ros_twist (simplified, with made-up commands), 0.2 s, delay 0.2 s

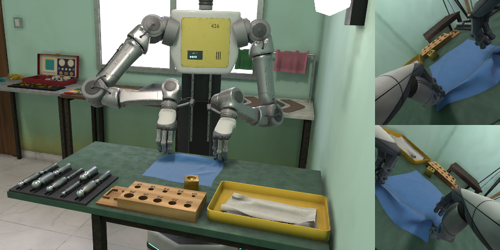R 463 -149 830, 2 -1 -100, 98 -18 2, 39, tips 14 23 134, 25 78 135, 6 78 135, -11 79 131. L 509 37 815, 3 -2 -100, -95 31 -3, 0, tips 17 -43 135, 26 -50 134, 6 -53 136, -11 -51 132. Base. Camera 1780 -116 1303, -96 3 -28, 2 100 2

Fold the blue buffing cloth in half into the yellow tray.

right_twist: {linear: {x: 0.023, y: 0.010, z: -0.009}, angular: {x: 0.00, y: 0.00, z: 0.00}}
right_gripper: {position: 0.038}
right_thumb: {thumb_x: 0.000, thumb_y: 0.000, thumb_z: 0.000}
right_index: {index_x: 0.000, index_y: 0.000, index_z: 0.000}
right_middle: {middle_x: 0.000, middle_y: 0.000, middle_z: 0.000}
right_ring: {ring_x: 0.000, ring_y: 0.000, ring_z: 0.000}
left_twist: {linear: {x: 0.001, y: 0.000, z: -0.002}, angular: {x: 0.04, y: 0.05, z: 0.00}}
left_gripper: {position: 0.008}
left_thumb: {thumb_x: -0.015, thumb_y: 0.130, thumb_z: 0.020}
left_index: {index_x: 0.019, index_y: -0.126, index_z: 0.025}
left_middle: {middle_x: 0.007, middle_y: -0.108, middle_z: 0.014}
left_ring: {ring_x: 0.000, ring_y: -0.089, ring_z: 0.005}
cmd_vel: {linear: {x: 0.000, y: 0.000}, angular: {z: 0.00}}
